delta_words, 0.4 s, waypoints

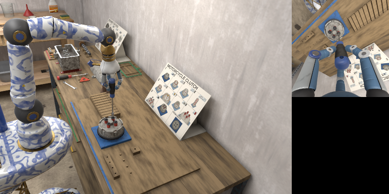R -122 606 986, 6 100 7, 61 -10 79, 29, tips 0 -21 149, 20 11 150, -19 12 150. Base. Camera 919, 4 56 83, 100 -7 0

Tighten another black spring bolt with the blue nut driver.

R right 2 down 7 away 3 tipnear 3 tipleft 2 close 15t500502500i494498498m506497498 B500500500
